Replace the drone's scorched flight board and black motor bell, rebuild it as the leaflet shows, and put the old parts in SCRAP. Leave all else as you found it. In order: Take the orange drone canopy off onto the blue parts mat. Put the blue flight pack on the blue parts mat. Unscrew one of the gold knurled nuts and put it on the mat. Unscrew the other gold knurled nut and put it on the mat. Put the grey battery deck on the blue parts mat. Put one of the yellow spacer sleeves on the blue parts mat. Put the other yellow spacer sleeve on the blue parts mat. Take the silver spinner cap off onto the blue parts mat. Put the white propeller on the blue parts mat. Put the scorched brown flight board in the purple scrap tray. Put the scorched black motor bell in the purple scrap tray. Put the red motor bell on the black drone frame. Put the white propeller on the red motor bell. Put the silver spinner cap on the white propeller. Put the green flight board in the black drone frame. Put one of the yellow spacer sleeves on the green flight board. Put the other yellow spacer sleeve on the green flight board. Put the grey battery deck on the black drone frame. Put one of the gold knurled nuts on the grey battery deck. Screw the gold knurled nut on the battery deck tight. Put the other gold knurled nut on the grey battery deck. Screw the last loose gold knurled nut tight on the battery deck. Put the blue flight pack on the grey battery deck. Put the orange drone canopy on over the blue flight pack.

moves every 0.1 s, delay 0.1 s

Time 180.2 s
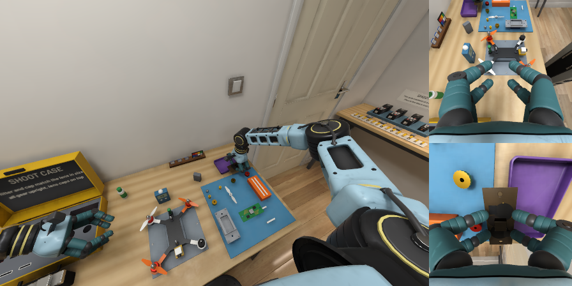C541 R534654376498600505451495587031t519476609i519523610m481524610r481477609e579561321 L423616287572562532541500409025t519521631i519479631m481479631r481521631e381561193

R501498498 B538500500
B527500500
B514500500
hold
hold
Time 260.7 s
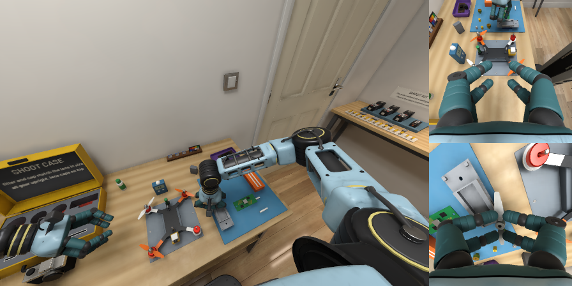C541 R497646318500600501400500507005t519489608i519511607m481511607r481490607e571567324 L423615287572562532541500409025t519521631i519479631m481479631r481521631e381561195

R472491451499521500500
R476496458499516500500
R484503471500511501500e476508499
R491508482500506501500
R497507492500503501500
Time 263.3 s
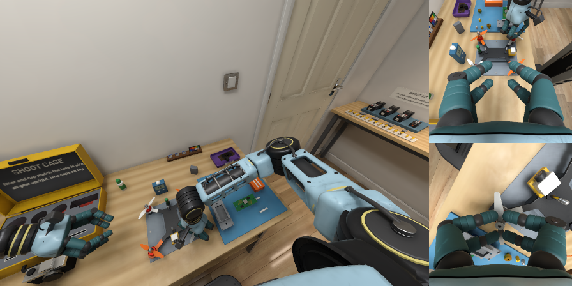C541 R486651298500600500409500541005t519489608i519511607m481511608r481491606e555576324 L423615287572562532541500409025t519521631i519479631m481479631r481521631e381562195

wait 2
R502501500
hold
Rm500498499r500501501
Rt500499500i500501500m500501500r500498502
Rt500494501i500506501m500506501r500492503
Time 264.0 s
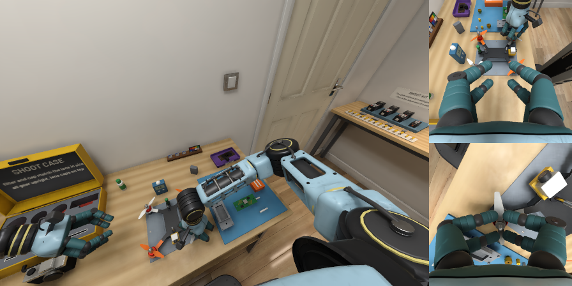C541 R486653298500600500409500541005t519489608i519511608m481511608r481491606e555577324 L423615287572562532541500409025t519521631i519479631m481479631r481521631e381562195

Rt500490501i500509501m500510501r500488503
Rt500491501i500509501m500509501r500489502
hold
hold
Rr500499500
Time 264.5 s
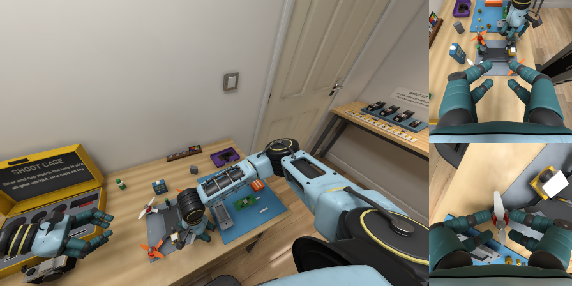C541 R486653298500600500409500541025t519479609i519521609m481521609r481479609e555577324 L423615287572562532541500409025t519521631i519479631m481479631r481521631e381562195

R501498499
R501493499
R501487500
R501481500
R501477500
R501477499
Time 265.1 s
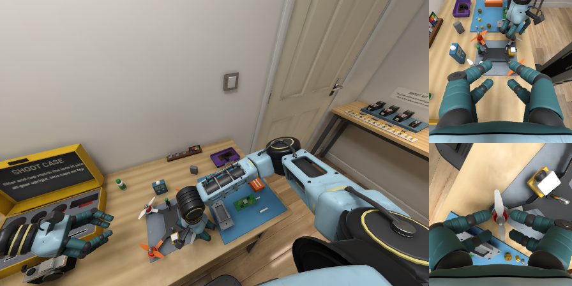C541 R486649298500600500409500541026t519479609i519521609m481521609r481479609e555576324 L423615287572562532541500409025t519521631i519479631m481479631r481521631e381562195

R501480499
R501487500
hold
hold
hold
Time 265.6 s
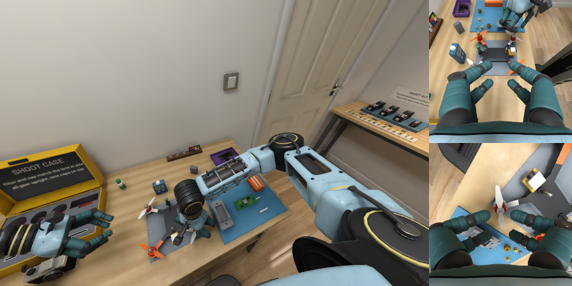C541 R486642298500600500409500541026t519479609i519521609m481521609r481479609e556573325 L423615287572562532541500409025t519521631i519479631m481479631r481521631e381562195

hold
Rt500495507i500505507m500505507r500495507
R501500499t500482518i500519518m500519518r500481518
Rt500467522i500535522m500535522r500465522
Rt500463515i500535516m500536516r500465516
Rt500475505i500529506m500529506r500471506
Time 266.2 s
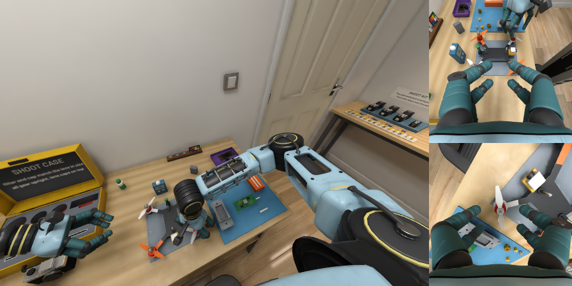C541 R486642298500600500409500541073t518455630i519544629m481544629r481456628e556573325 L423615287572562532541500409025t519521631i519479631m481479631r481521631e381562195

Rt500486499
hold
Rt500497500r500497500
R501499501t500505500i500494500m500494500r500507500
R502494507500498500500t500513500i500487500m500488500r500513500
R502490515501496500500m500488500r500512500
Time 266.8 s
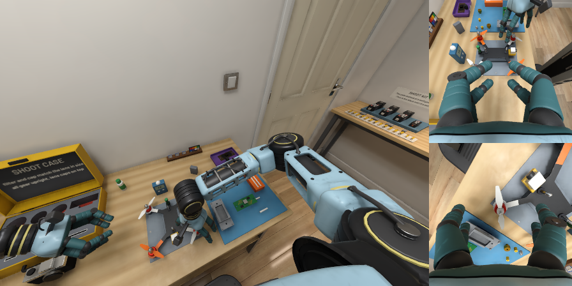C541 R486642298500600500409500541112t518435631i519565631m481565631r481435631e556573325 L423615287572562532541500409025t519521631i519479631m481479631r481521631e381562195

R502489530502491499500t500511500i500489500m500489500r500511500e506485504
R502492544504486499500t500512500i500489500m500489500r500512500
R502495555505480499500t500512500i500488500m500489500r500512500
R503497559506477499500t500512500i500489500m500489500r500511500
R503498561507474499500t500512500i500489500m500489500r500511500
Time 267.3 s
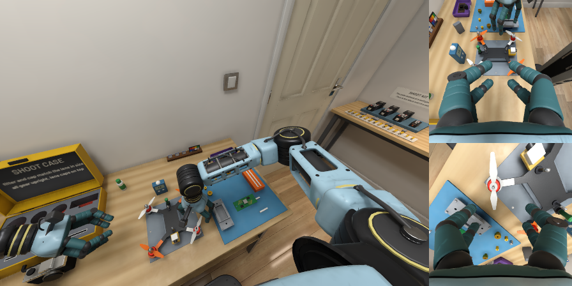C541 R486639312501600504403500526075t518455631i519547631m481547632r481454631e559568326 L423615287572562532541500409025t519521631i519479631m481479631r481521631e381562195

R504498561507473500500t500512500i500488500m500489500r500512500
R504498562507472500500t500512500i500488500m500489500r500512500
R504499561508473501500t500512500i500488500m500488500r500512500e505491501
R503501559507475501500t500510500i500488500m500488500r500512500
R503505554506478502500t500505500i500493500m500488500r500506500
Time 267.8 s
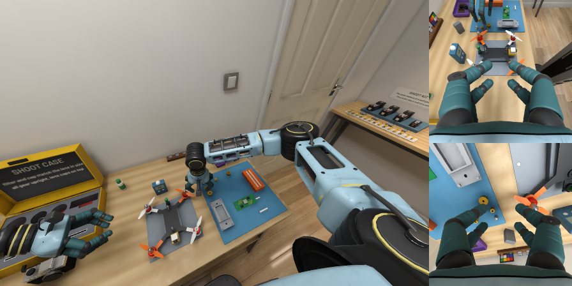C542 R487638340498599513401500485041t518473631i519531631m481532632r481470631e562564327 L423615287572562532541500409025t519521631i519479631m481479631r481521631e381561195

R502514540505482501500t500503500i500494500m500494500r500506500
R502522526504487501500t500503499i500495499m500495499r500505499
R502524512503491501500t500511497i500484495m500486495r500516495
R501520504502494501500t500501500i500498500m500498500r500502500
R501513500t500498501
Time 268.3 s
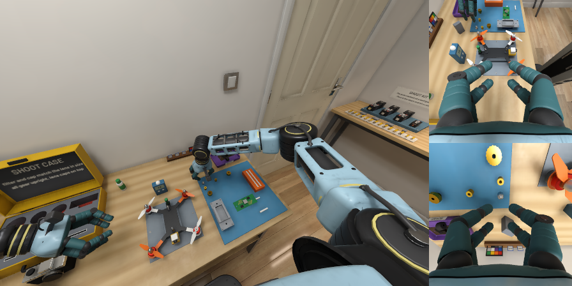C542 R488644357493598518408500461021t519482630i519519630m481519631r481481630e561565326 L423615286572562532541500409025t519521631i519479631m481479631r481521631e381561194

Rm500505502
hold
hold
hold
R500505500
R499511501501500501500
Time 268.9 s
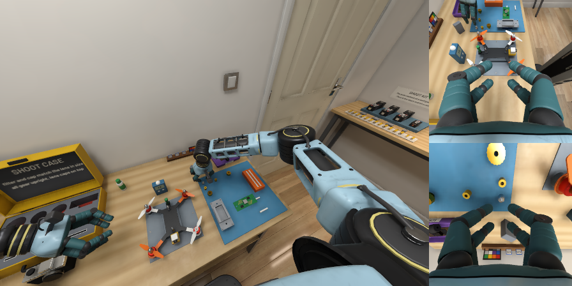C542 R488647357492598518409500458023t518480631i519520631m481520631r481480631e561567326 L423615287572562532541500409025t519521631i519479631m481479631r481521631e381561195

R498516501
R499518500
R500516499
R501513499
R501507499
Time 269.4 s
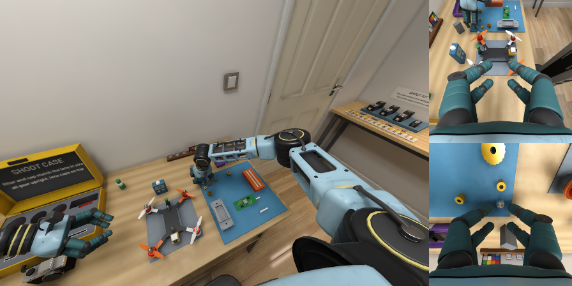C542 R487654357491598519409500458023t518480631i519520631m481520631r481480631e559570325 L423615287572562532541500409025t519521631i519479631m481479631r481521631e381561195

hold
R501501499
hold
hold
Rt500505500i500495500m500495500r500505500
hold
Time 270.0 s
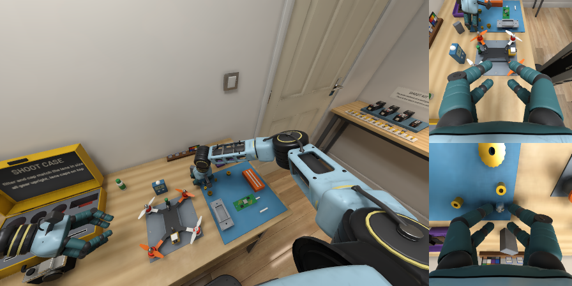C542 R487656357491598519409500458023t518480631i519520631m481520631r481480631e559571325 L423615287572562532541500409025t519521631i519479631m481479631r481521631e381561195

Rt500506500i500495500m500494500r500505500
Rt500506500i500495500m500494500r500505500
Rt500506500i500495500m500495500r500505500
Rt500506500i500495500m500494500r500505500
Rt500501499i500499500m500494500r500505500
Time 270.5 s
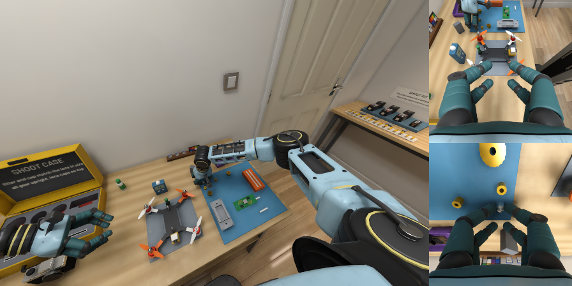C541 R487656357491598519409500458011t518486632i519514632m481511631r481488631e559571325 L423615287572562532541500409025t519521631i519479631m481479631r481521631e381561195

Rt500501499i500500499m500494500r500505500
Rm500495500r500505500
Rt500504499i500495499m500498499r500502499
Rt500508498i500490497m500494497r500506497
Rt500511496i500485495m500489494r500511494
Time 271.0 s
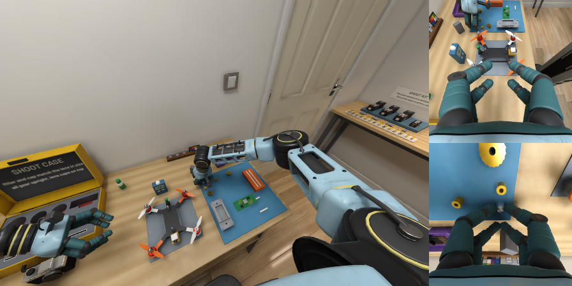C542 R487656357491598519409500458011t518486632i519513631m481506632r481492631e559571325 L423615287572562532541500409025t519521631i519479631m481479631r481521631e381561195

R501499499i500485494m500488494r500512494
R501491499
R501482498500501500500m500489494e504490502
R501474489500503500500e506485503
R500471477500505500500
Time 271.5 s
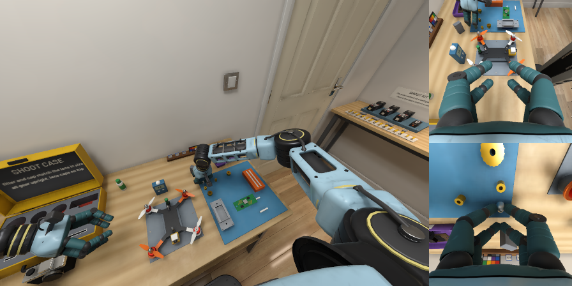C542 R487652357491598519409500458008t518488631i519512631m481505630r481494630e560570325 L423615286572562532541500409025t519521631i519479631m481479631r481521631e381561194

R500474462500508500500
R499478450500510500500
R500482442500512500500
R500485439499513500500
R499486438499514500500
